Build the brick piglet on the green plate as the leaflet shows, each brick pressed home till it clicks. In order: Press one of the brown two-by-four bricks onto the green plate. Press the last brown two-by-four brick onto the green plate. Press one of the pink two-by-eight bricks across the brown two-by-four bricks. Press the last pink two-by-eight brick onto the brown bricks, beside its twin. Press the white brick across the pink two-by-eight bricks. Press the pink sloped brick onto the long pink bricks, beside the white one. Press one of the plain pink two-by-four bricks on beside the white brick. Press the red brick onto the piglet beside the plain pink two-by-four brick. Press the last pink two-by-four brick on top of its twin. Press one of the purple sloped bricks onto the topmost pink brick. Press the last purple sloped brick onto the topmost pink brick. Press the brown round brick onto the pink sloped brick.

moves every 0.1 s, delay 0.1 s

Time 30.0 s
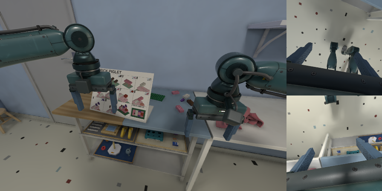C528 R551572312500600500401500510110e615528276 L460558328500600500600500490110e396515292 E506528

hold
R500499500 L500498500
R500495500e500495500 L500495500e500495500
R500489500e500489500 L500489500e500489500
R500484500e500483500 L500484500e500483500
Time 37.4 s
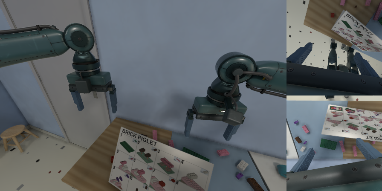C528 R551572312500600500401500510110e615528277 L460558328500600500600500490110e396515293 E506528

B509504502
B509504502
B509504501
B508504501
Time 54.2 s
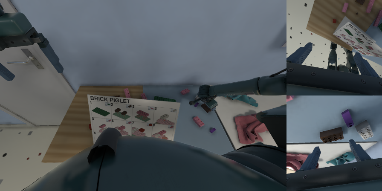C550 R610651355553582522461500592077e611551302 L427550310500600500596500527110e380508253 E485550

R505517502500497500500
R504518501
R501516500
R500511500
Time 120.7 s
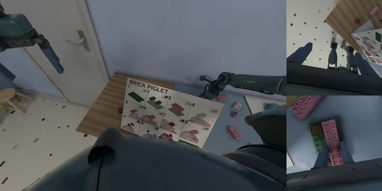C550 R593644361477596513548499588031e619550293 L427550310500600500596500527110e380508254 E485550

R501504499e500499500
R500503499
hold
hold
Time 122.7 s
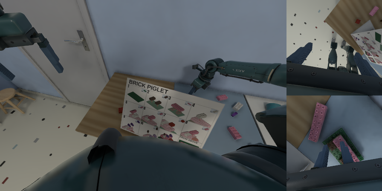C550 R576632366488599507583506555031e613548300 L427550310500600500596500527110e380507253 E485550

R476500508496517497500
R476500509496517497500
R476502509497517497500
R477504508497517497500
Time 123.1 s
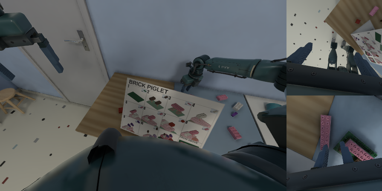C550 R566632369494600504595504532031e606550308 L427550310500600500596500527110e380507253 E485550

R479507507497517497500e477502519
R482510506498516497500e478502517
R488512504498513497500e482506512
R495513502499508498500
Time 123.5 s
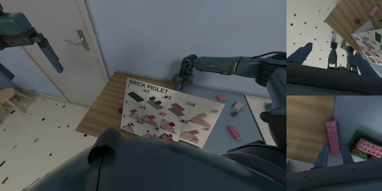C550 R558636372499600500600501509031e597551315 L427550310500600500596500527110e380507253 E485550

R499509501500504499500
hold
hold
R500500499500500500500
hold
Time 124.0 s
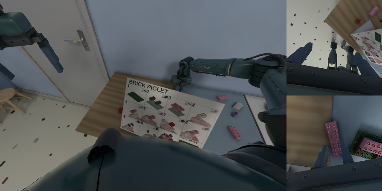C550 R558639372500600500600500506031e595552315 L427550310500600500596500527110e380507253 E485550

R500500500
R500502499
R501505497
R501511496
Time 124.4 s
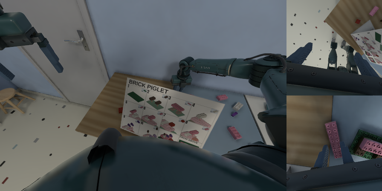C550 R558639372500600500600500506031e596553315 L427550310500600500596500527110e380507253 E485550

R501516495
R501517496
R501516498
R500512499
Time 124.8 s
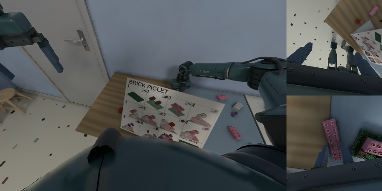C550 R558646370500600500600500506031e595556315 L427550310500600500596500527110e380507253 E485550

R500508500
R500504500
hold
R500501500500500500470
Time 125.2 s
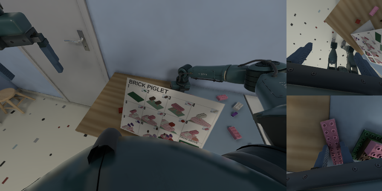C550 R558648370500600500600500506031e594557315 L427550310500600500596500527110e380507253 E485550

hold
hold
hold
R500500500
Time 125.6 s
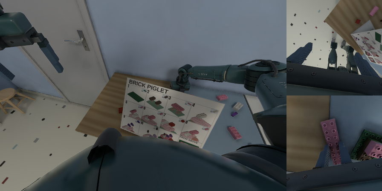C550 R558648370500600500600500506025e594557315 L427550310500600500596500527110e380507253 E485550

R500494500500498500500
R501487500500496500500
R502479499500491500500
R504475497500486500500
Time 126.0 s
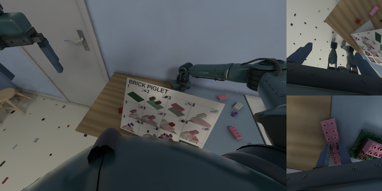C550 R559643370500600500599500513025e596554314 L427550310500600500596500527110e380507253 E485550

R508473496500483500500
R512474493499482500500
R517478490499481500500
R521482488500481500500
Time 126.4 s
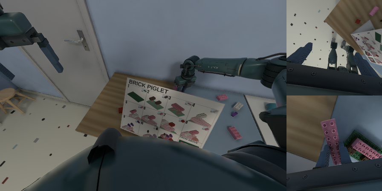C550 R564632367500600500592500539025e604549310 L427550310500600500596500527110e380507253 E485550

R524488486500482500500
R525492486500482500500
R526495486500481500500
R527497485500481500500
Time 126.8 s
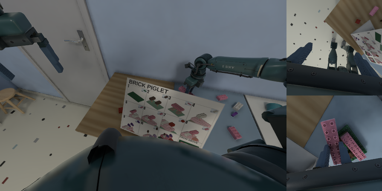C550 R574628361500600501578500563025e612546302 L427550310500600500596500527110e380507253 E485550

R527500485499482500500
R526502485499482499500
R523507486500482499500
R519512488500483500500
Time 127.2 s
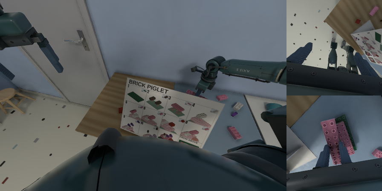C550 R585629354500600500558500581025e619545294 L427550310500600500596500527110e380507253 E485550

R512513493500488500500
R506512498500493500500
R501507500500496500500
R500503500
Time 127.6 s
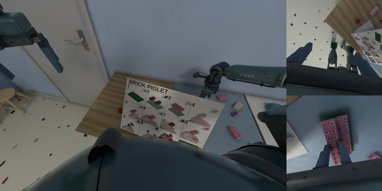C550 R588634352500600500547500588025e619546293 L427550310500600500596500527110e380507253 E485550

hold
hold
R499503500
R499506500
R500508501
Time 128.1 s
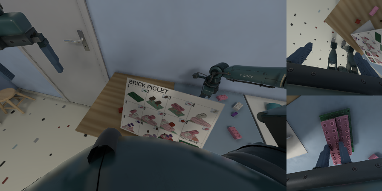C550 R588635352500600500547500588025e619546293 L427550310500600500596500527110e380507253 E485550

R500509501
R500510501
R500510501
R501507501
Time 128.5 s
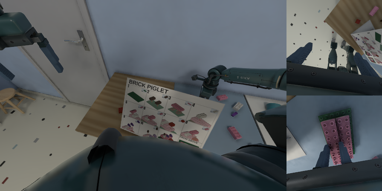C550 R588639353500600500547500588025e618548295 L427550310500600500596500527110e380507253 E485550

R502505500
hold
hold
hold
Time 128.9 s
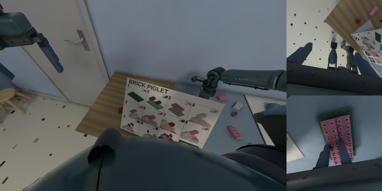C550 R589641353500600500547500588025e617548295 L427550310500600500596500527110e380507253 E485550

R500500500500501500510
R500500500500501500507
R500500500500500500500
hold
R500498500
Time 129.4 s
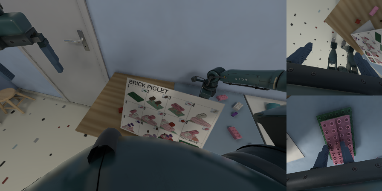C550 R589641353500600500547500588032e618548295 L427550310500600500596500527110e380507253 E485550

R499494500e501496499
R499493500500499500481e501493500
Re501496499
hold
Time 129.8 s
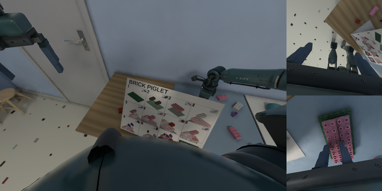C550 R588639353500600500547500588019e618546295 L427550310500600500596500527110e380507253 E485550

hold
R500502500
R500506500
R500509500
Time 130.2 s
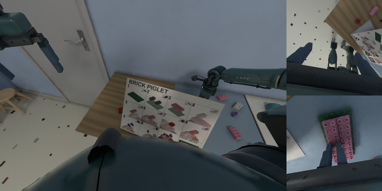C550 R588639353500600500547500588013e618547295 L427550310500600500596500527110e380507253 E485550

R500510500
R500513500
R500517500
R500518500
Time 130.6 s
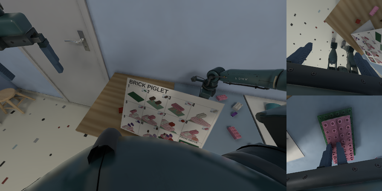C550 R589641354500600501547500588013e617548297 L427550310500600500596500527110e380508254 E485550

R501517499
R501511499
R501502499
R501497499
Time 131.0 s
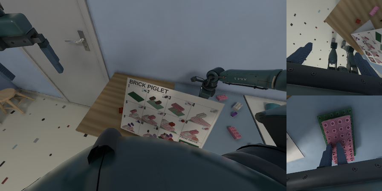C550 R589641353500600500547500588013e617548296 L427550310500600500596500527110e380508254 E485550

R500496499
hold
hold
hold
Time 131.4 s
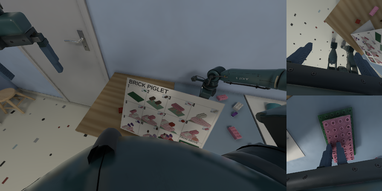C550 R588640353500600500547500588013e618547295 L427550310500600500596500527110e380507253 E485550

R500494501501502500500
R497487502501505500500
R490484505502509499500
R481484509502513499540
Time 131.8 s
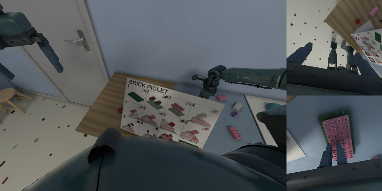C550 R588636353500600501551499586013e618546295 L427550310500600500596500527110e380507253 E485550

R474488513503516500540
R471491515503518500540
R470494515503518500534
R469496515503518500500
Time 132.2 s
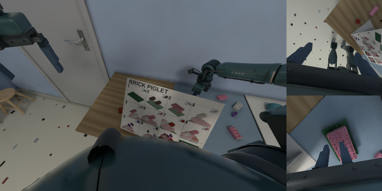C550 R576631359502600505570495571036e613547301 L427550310500600500596500527110e380507253 E485550

R469498515504518500500
R469499515504518501500e482501518
R469500515504518501500e480501519
R469500515504518501500
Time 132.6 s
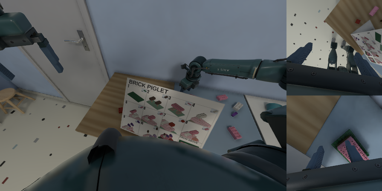C550 R563631365503599510587492549057e605548309 L427550310500600500596500527110e380508253 E485550

R469500515504518501500
R469499515504517502500
R469500515504517502500
R469500515504518502500
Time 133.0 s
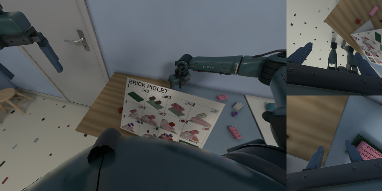C550 R550630372505599515597492525057e596550316 L427550310500600500596500527110e380507253 E485550

R469500515504518502500
R469499516505517502500
R469499516505517502500
R470500515504517503500
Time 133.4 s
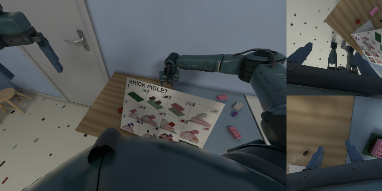C550 R536630379507598520600494498057e584552321 L427550310500600500596500527110e380507253 E485550

R471500514504517503500
R473499513504516503500
R478499510504512502500
R486500507503507501500
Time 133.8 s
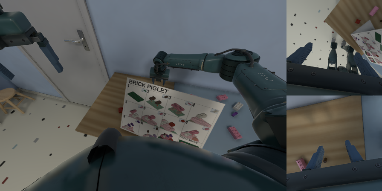C550 R524630385508597523596499474057e573554325 L427550310500600500596500527110e380507253 E485550

R493500503501504501500
R498500501
hold
hold
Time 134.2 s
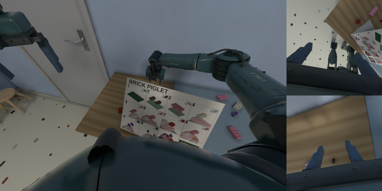C550 R522630386508597524595500469057e571554325 L427550310500600500596500527110e380507253 E485550

B498499495
B493494481
B486489463
B480485450
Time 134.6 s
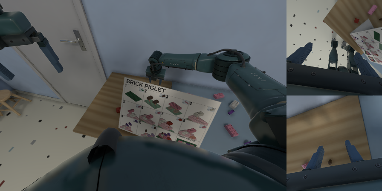C550 R522630386508597524595500469057e571554325 L427550310500600500596500527110e381507253 E485550

B478484445
B480485449
B485489462
B493494481
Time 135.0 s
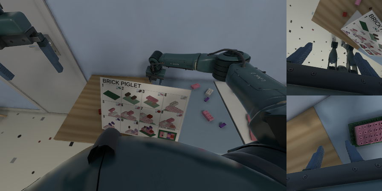C550 R522630386508597525595500469057e570554325 L427549310499600500596501527110e379507253 E485550

B499495488
B502490477
B503482459
B503475447
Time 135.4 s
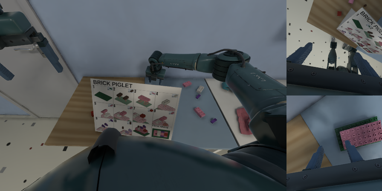C550 R522630386508597525595500469057e571554325 L427550310500600500596500527110e381507253 E485550

B502474445
B502478454
B501486470
B502493485
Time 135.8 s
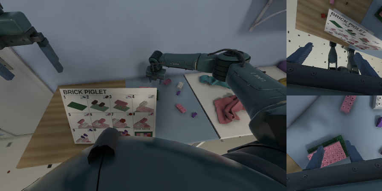C550 R522630386508597524595500469057e570554325 L427550310499600500596501527110e379507253 E485550

B507494485
B516487471
B524479453
B528474445
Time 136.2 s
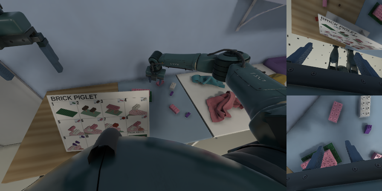C550 R522630386508597525595500469057e571554325 L427550310500600500596500527110e380507253 E485550

B528475446
B522480457
B512489476
hold
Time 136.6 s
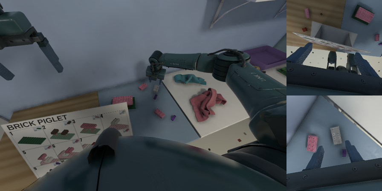C550 R522630386508597524595500469057e570554324 L427550310499600499596501527110e380507252 E485550

hold
hold
hold
hold
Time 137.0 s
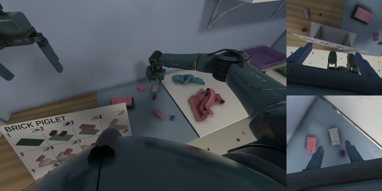C550 R522630386508597524595500469057e571554325 L427550310500600500596500527110e380507253 E485550

hold
hold
hold
hold
R500505500
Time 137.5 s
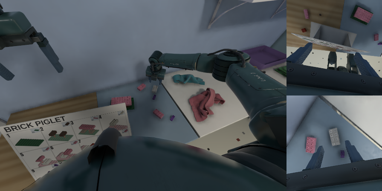C550 R522630386508597524595500469057e571554325 L427550310500600500596500527110e380507253 E485550

R501511500
R501519500
R501523500
R501521500
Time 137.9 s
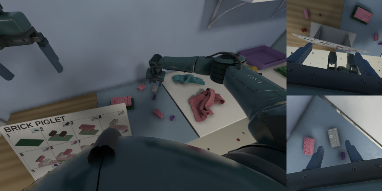C550 R522637386508597524595500469057e569558325 L427550310500600500596500527110e380507253 E485550

R501514500
R500507500
R500502500
hold
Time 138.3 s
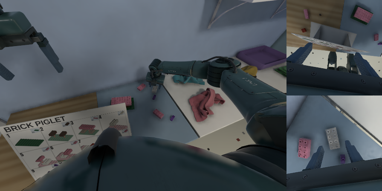C550 R522641386508597524595500469057e568560324 L427550310500600500596500527110e380507253 E485550

hold
R501502503
R501504506
R501509509
R502514510
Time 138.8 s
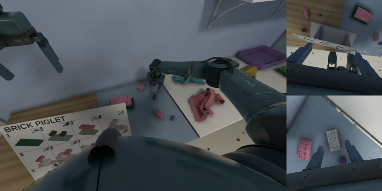C550 R523643389508597524595500469057e565561324 L427550310500600500596500527110e380507253 E485550

R502517507
R500516503
R500512500
R500507500
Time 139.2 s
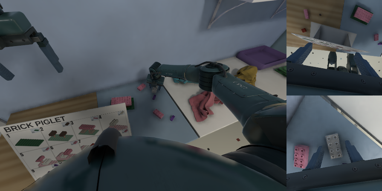C550 R523649390508597524595500469057e561565324 L427550310500600500596500527110e380507253 E485550

R500503500
hold
hold
R500500500500500500460
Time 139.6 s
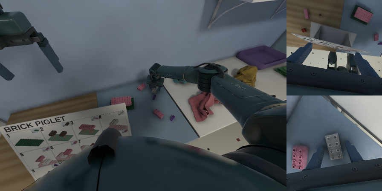C550 R523650390508597524595500469057e561565323 L427550310500600500596500527110e380507253 E485550

R500500500500500500460
R500500500500500500460
R500500500500500500460
R500500500500500500464
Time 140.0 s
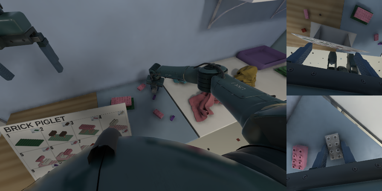C550 R523650390508597524595500469032e561565323 L427550310500600500596500527110e380507253 E485550

hold
R500499500
R499492500500499500500
R496483498500498500500
R483477491500495500500
